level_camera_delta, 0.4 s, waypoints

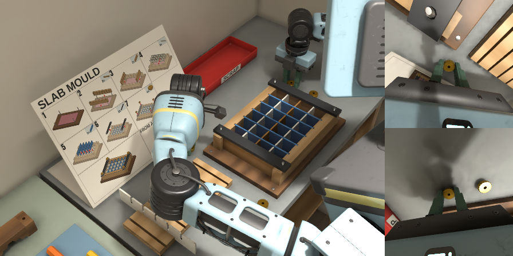R 284 955 1167, 0 100 0, 77 0 -64, 26. L -32 957 902, 1 100 1, -32 1 -95, 26. Base. Camera 971, -2 70 71, 100 2 0

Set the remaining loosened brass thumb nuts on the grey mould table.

R500503500499500500518 L500502500500500500518 B500500500
